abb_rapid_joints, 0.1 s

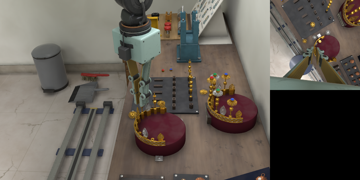R joints -33 41 126 0 13 -20, 543 329 133, 0 0 -100, 79 -61 0, 10. Torso joints 229. Camera 657 -476 730, -13 81 -57, 99 11 -8
MoveAbsJ [-32.6,40.9,125.9,0.2,13.4,-19.7], vmax, fine, tool0;
g_MoveTo 10.0;
Set_torso [229.2];

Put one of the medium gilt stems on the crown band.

MoveAbsJ [-32.6,41.3,126.0,0.2,12.7,-19.7], vmax, fine, tool0;
g_MoveTo 0.0;
